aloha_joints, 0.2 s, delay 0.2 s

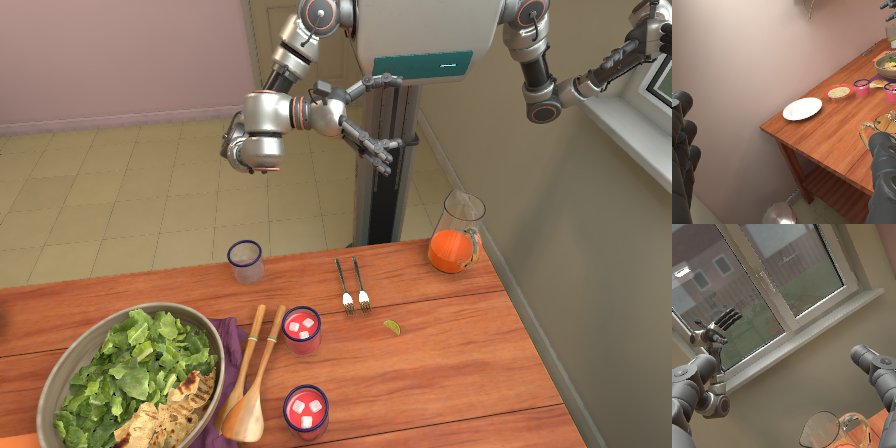R joints 21 37 -3 114 -62 61 -112, 486 -175 514, 23 97 6, 87 -18 -46, 103, tips 0 -62 145, 23 101 131, 0 59 147, -23 103 129. L joints -7 28 69 126 -69 89 -148, 336 434 501, 80 -60 -7, -57 -72 -41, 126, tips 0 76 145, 23 -74 147, 0 -74 147, -23 -74 147. Torso joints 921. Base. Camera 1084 -361 890, -67 9 -73, 14 99 -1
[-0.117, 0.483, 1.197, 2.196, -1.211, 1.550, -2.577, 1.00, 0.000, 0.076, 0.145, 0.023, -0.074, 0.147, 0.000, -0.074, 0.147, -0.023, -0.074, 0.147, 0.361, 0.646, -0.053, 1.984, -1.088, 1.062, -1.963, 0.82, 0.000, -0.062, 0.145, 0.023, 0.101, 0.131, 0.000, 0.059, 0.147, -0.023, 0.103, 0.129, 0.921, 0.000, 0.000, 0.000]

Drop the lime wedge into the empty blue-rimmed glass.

[-0.117, 0.483, 1.197, 2.195, -1.211, 1.550, -2.577, 1.00, 0.000, 0.076, 0.145, 0.023, -0.074, 0.147, 0.000, -0.074, 0.147, -0.023, -0.074, 0.147, 0.294, 0.562, -0.081, 1.923, -1.038, 0.904, -1.737, 0.60, 0.000, -0.052, 0.145, 0.023, 0.103, 0.129, 0.000, 0.039, 0.140, -0.023, 0.103, 0.129, 0.921, 0.000, 0.000, 0.000]
